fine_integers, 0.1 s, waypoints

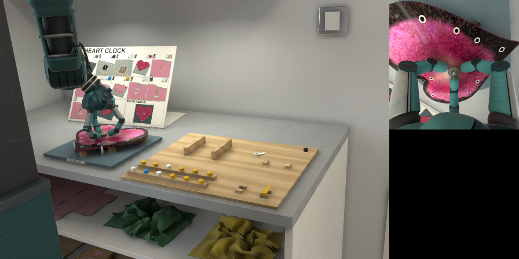R 422 306 901, 0 0 -100, -62 79 0, 29, tips 0 -23 136, 20 11 136, -20 11 136. Base. Camera -411 -641 1314, 77 55 -32, 56 -82 -7
42225,30585,90080,10263,-29671,-68,2897,0,-2283,13608,1974,1140,13581,-1969,1137,13612,0,0,0

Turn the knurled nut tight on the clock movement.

42109,30468,90010,19650,-24434,-51,2873,0,-2203,13607,1965,1177,13574,-1959,1173,13604,-50,0,2
